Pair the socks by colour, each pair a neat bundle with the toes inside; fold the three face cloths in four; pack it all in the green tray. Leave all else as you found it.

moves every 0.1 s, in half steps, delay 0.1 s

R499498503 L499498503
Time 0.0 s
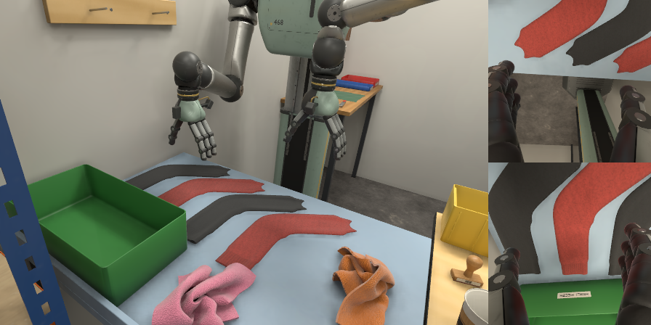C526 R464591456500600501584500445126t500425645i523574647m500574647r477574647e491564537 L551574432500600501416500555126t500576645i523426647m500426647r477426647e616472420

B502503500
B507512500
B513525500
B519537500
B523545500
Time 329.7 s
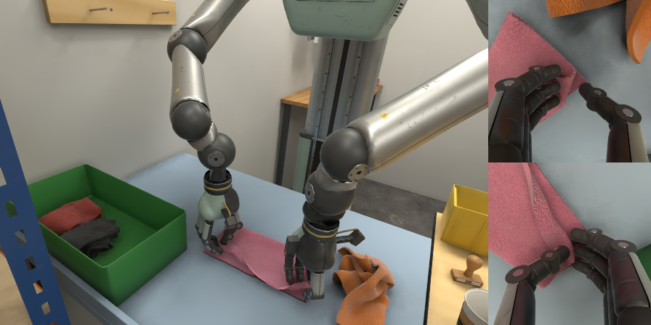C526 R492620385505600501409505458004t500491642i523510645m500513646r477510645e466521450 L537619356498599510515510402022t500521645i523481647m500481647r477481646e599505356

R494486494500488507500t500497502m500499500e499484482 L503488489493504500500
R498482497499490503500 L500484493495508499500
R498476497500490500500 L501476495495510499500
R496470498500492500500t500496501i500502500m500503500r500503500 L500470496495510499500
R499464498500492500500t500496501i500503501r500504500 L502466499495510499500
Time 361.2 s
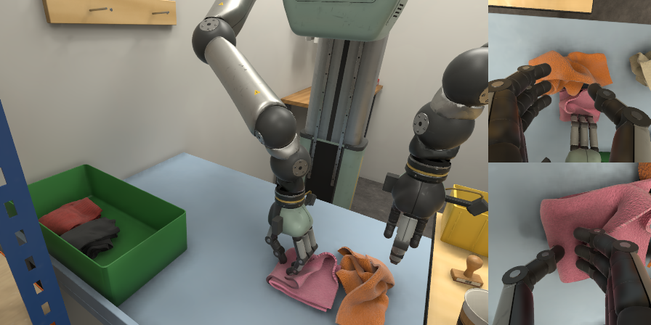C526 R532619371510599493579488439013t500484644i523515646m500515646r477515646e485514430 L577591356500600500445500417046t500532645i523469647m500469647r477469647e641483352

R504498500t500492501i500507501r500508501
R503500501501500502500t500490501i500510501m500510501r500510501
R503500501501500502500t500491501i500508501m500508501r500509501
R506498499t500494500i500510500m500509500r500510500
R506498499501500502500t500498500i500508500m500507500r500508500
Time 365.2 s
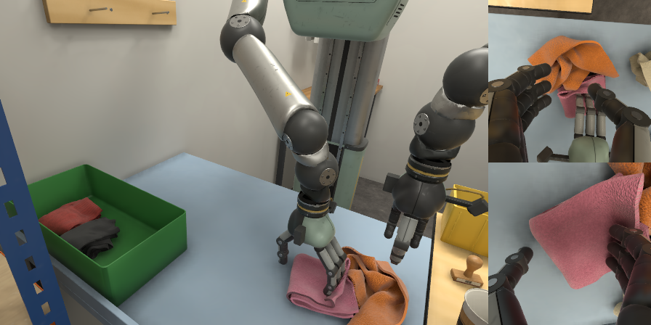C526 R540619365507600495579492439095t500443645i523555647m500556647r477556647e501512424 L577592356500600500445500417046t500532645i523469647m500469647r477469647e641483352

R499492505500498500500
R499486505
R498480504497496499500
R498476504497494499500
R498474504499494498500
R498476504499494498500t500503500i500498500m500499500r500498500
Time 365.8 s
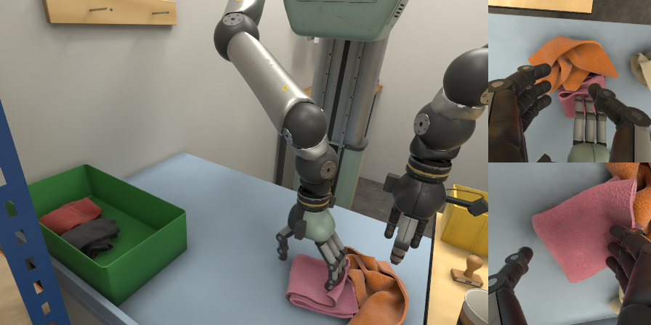C526 R540616365507600495580491441095t500443645i523556647m500556647r477556647e497511424 L577592355500600500445500417046t500532645i523469647m500469647r477469647e641483352

R498478504499494498500t500506500i500495500m500496500r500495500
R498480504499494498500t500509500i500491500m500492500r500491500
R496482505499492498500t500511500i500489500m500489500r500489500
R492484507498488497500i500488500m500489500r500488500
R490486506498488497500t500506500i500488500m500489500r500488500
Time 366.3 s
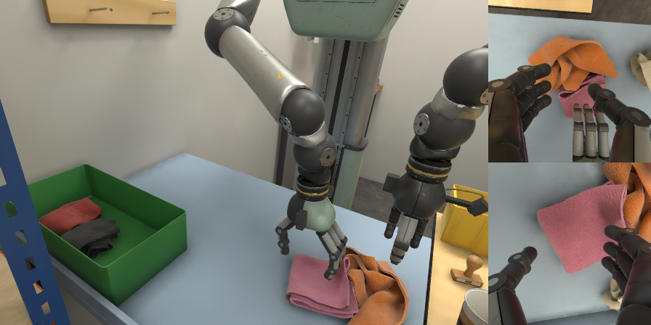C526 R539610365509599494584489447082t500450645i523548647m500549647r477548647e492509424 L577592355500600500445500417046t500532645i523469647m500469647r477469647e641483352

R488486507498488497500t500505500i500495500m500489500r500495500
R485486509498488497500t500505500i500495500m500495500r500495500
R485488509498488497500t500507500i500496500m500495500r500496500
R483490510501488497500t500498500i500498500r500498500
R481490511501488497500t500503500i500495500m500495500r500495500
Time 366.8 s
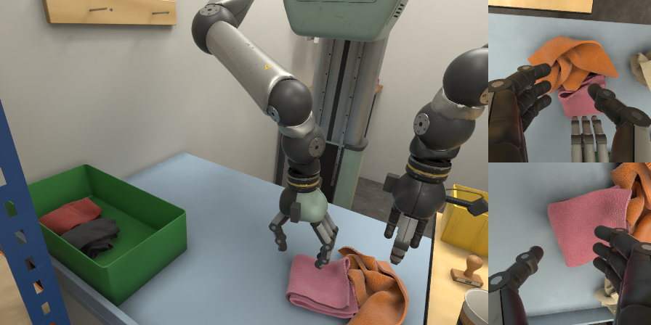C526 R536607367513599493589486457062t500458645i523538647m500537647r477538647e485508426 L577592356500600500445500417046t500532645i523469647m500469647r477469647e641483352

R479492512498490497500t500501500i500499500m500499500r500499500
R480494509498490497500t500505500i500499500r500499500
R485496509499492498500t500505500
R488498507499494498500t500505499i500497499m500498499r500497499
Rt500501500i500499500m500501500r500499500
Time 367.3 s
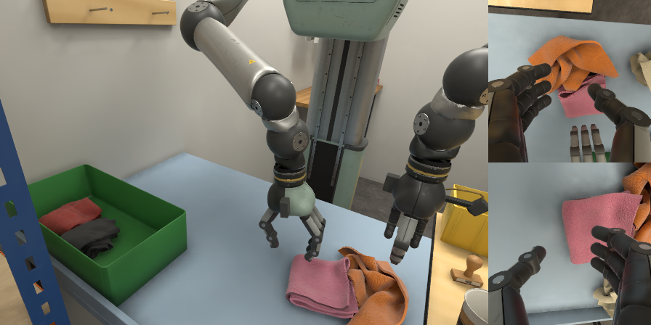C526 R531605368516599494592483466057t500460645i523535647m500535647r477535647e478507428 L577592356500600500445500417046t500532645i523469647m500469647r477469647e641483352

R498498504t500501500i500501500m500501500r500501500
Ri500501500m500501500r500501500
Ri500501500r500501500
hold
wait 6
R503502498
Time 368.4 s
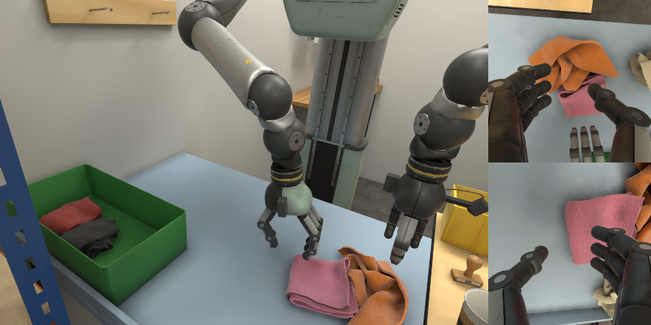C526 R530605369516598494593483467054t500463645i523535646m500535647r477535646e477507429 L577592356500600500445500417046t500532645i523469647m500469647r477469647e641483352

R509504495
R514510492499498498500
R514514489498498497500
R515516486498498497500
R513518487500498496500
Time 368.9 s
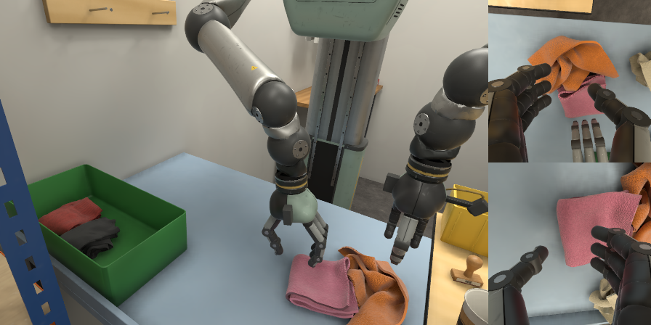C526 R533608366518598494593481468054t500463645i523535646m500535647r477535646e481508427 L577592355500600500445500417046t500532645i523469647m500469647r477469647e641483352

R514520492500498496500
R509522495498498497500
R507522496
R502524499499498498500
R504522502
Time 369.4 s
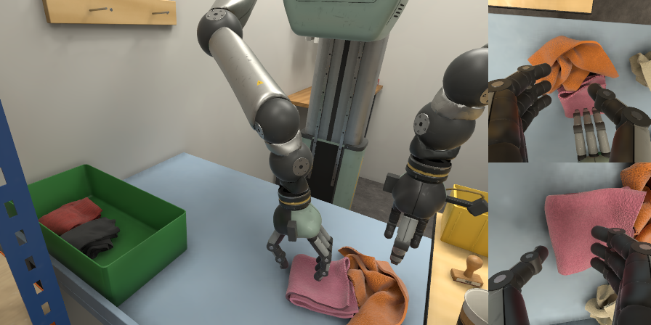C526 R536614363521598494593478470054t500463645i523535646m500535647r477535646e488510426 L577592356500600500445500417046t500532645i523469647m500469647r477469647e641483352

R503522501
R501518502
R499512503
R499506503
hold
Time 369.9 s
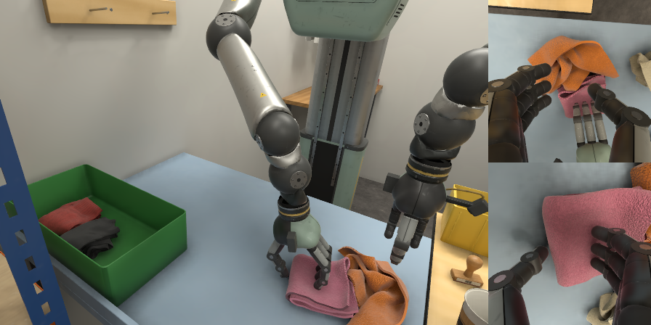C526 R537620363521597494593478471054t500463645i523535646m500535647r477535646e493512426 L577592355500600500445500417046t500532645i523469647m500469647r477469647e641483352

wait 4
R500500504
R500502504
R499504503
R499502503
R502502503
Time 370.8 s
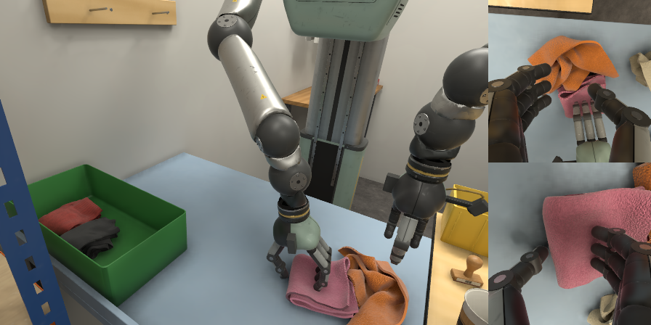C526 R537621363521597494593478471054t500463645i523535646m500535646r477535646e494512426 L577592356500600500445500417046t500532645i523469647m500469647r477469647e641483352

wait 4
Ri500500501
hold
Rr500500501
Rm500501500
Rt500501500i500501500
hold
Rr500501500
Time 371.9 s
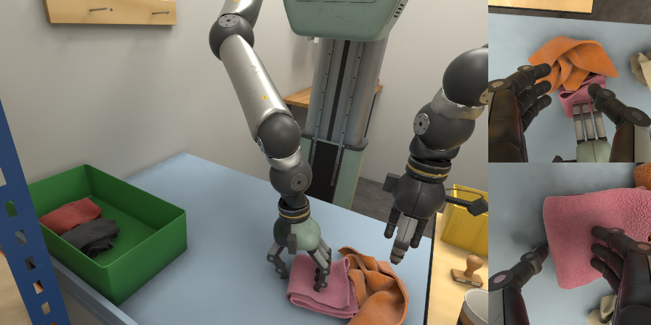C526 R537621363521598494593478471054t500463645i523535647m500535646r477535647e495512426 L577592356500600500445500417046t500532645i523469647m500469647r477469647e641483352

R502502503t500502500i500498500m500499501r500498500
R504502502m500499500r500498499
R506502503498500497500t500507499i500496499m500497500r500496499
R506502503t500512498i500494499m500494499r500493499
R506502503498500497500t500518496i500491498m500491498r500491498
R505500501497500495500t500516496i500491498m500491498r500490498
R504500502497500495500t500513497i500491499m500491499r500491499
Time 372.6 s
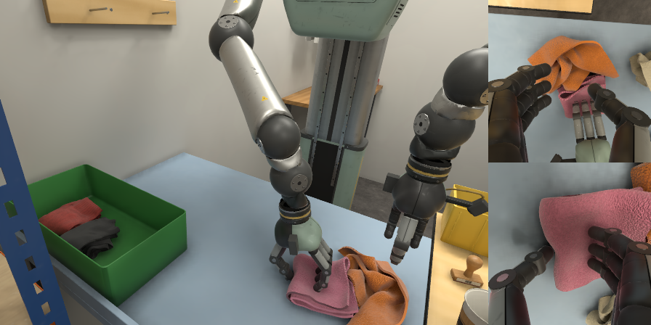C526 R538621363522597493593476471040t500472643i523530646m500530646r477529646e494513426 L577592355500600500445500417046t500532645i523469647m500469647r477469647e641483352

R502500503499500494500t500509498i500492499m500492499r500491499
R502498503499500494500t500507499i500492500m500493500
R502500503497500495500t500506499i500493499m500494499r500493499
R504500502497500495500t500505499i500494499m500494499r500494499
R504500502498500492500t500504500m500495500r500495500
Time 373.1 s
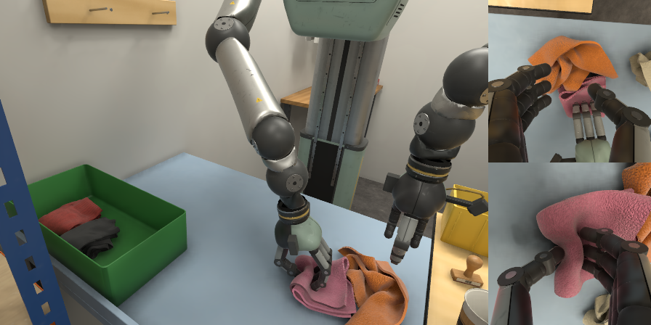C526 R539621362528596491591471471018t500485641i523520645m500521645r477519645e492514427 L577591356500600500445500417046t500532645i523469647m500469647r477469647e641483352

R504500502498500492500t500504500i500495500m500494500r500495500
R504500502497500490500t500505499i500494499m500494499r500495499
R504500502496500489500t500506498m500493498r500495499
R504500502497500488500t500507498i500494499m500493498r500495499
R505500501497500488500r500495499
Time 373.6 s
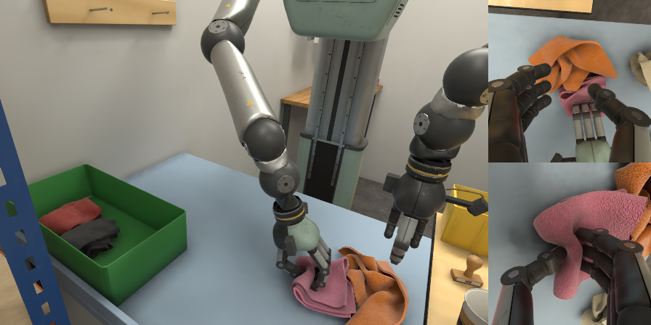C526 R540621362535593488589463472013t500488641i523516645m500518646r477515645e489515430 L577592356500600500445500417046t500532645i523469647m500469647r477469647e641483352

R505500501497500490500i500495499m500493498r500495499
R505498501496500493500t500507498i500495499
Rm500492498
Ri500495499r500496499
Rr500495499
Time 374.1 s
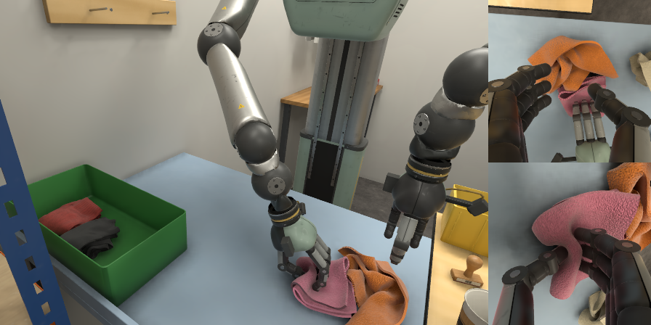C526 R541621362542590486586456473011t500489641i523514645m500518646r477513645e487517431 L577592356500600500445500417046t500532645i523469647m500469647r477469647e641483352

Rt500507498i500495499m500492498
hold
Rt500508497i500494498m500491497
Rm500491497r500495498
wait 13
R498498504500502500500
R492494507
R486492511501504502500
R479490512501506502500
R476486514501506502500
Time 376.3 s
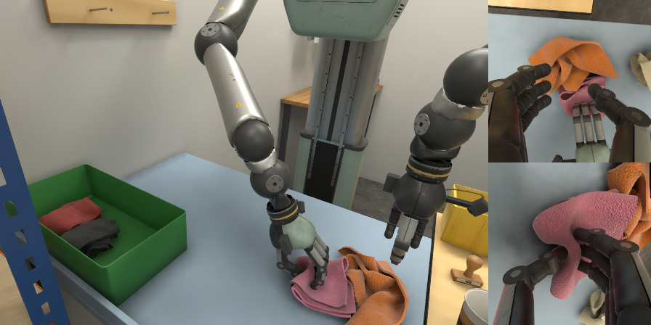C526 R540620362541590486585456471010t500489642i523513645m500517646r477512645e485517432 L577592355500600500445500417046t500532645i523469647m500469647r477469647e641483352

R473482514501506502500r500495499
R474480511501506502500t500509497
R474480511501508502500
R475478513501510502500m500491497
R472478512501512502500i500494498r500495498
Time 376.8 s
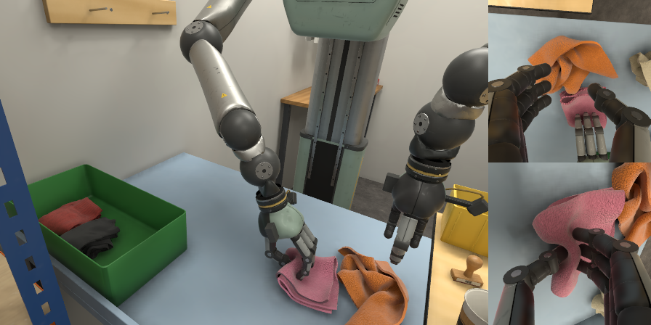C526 R533616365539591484584458465010t500489642i523512645m500517646r477511645e476516437 L577591356500600500445500417046t500532645i523469647m500469647r477469647e641483352

R472476512500520500500
R474474511498528501500m500490497
R474470511497532499500
R472468512497532499500t500509496
R472466512497532499500e466498532
